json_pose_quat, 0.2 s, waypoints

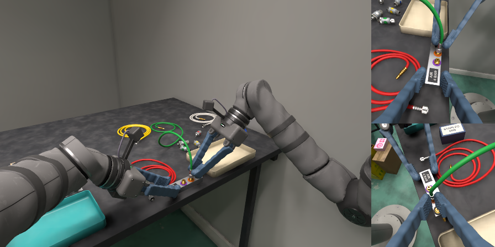R 460 -273 43, 39 53 -75, 80 -59 0, 6. L 499 -201 23, -31 -75 -59, -93 38 0, 27. Camera 234 183 396, 46 -80 -39, -86 -50 1
{"right": {"position": [0.460, -0.273, 0.043], "rotation": [0.157, -0.836, -0.422, -0.314], "gripper": 0.006}, "left": {"position": [0.499, -0.201, 0.023], "rotation": [0.376, 0.496, -0.741, 0.252], "gripper": 0.027}}

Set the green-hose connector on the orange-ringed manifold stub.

{"right": {"position": [0.461, -0.273, 0.042], "rotation": [0.159, -0.838, -0.420, -0.310], "gripper": 0.021}, "left": {"position": [0.499, -0.201, 0.024], "rotation": [0.376, 0.496, -0.740, 0.255], "gripper": 0.000}}
